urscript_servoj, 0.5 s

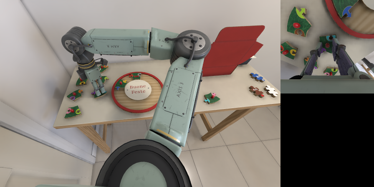R joints 26 108 -84 114 -71 89 131, 593 239 36, 0 0 -100, -68 -73 0, 30. Torso joints 568. Camera 231 5 471, 62 4 -78, 6 -100 0
servoj([0.4573, 1.8773, -1.4588, 1.9822, -1.2459, 1.5477, 2.2883])
rq_move(190)
set_torso([0.568])

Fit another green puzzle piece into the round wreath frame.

servoj([0.4557, 1.8698, -1.4727, 1.9875, -1.2584, 1.5371, 2.2912])
rq_move(235)
